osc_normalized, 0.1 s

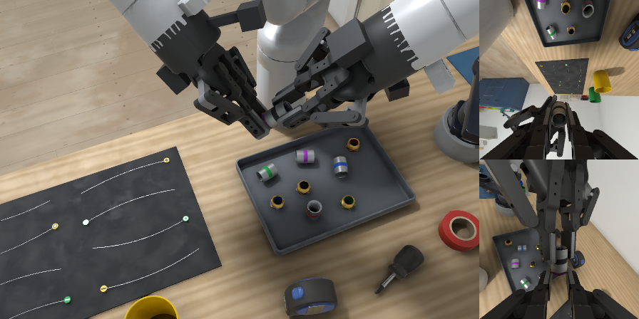R 254 -306 222, 11 74 -66, 92 17 34, 21. L 237 -260 245, 37 -65 -66, 82 56 -9, 22. Camera 568 -180 664, -48 -22 -85, -40 92 -2

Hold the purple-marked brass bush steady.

[0.000, 0.000, 0.000, 0.000, 0.000, 0.000, 1.00, 0.000, 0.000, 0.000, -0.095, 0.168, 0.170, 1.00]
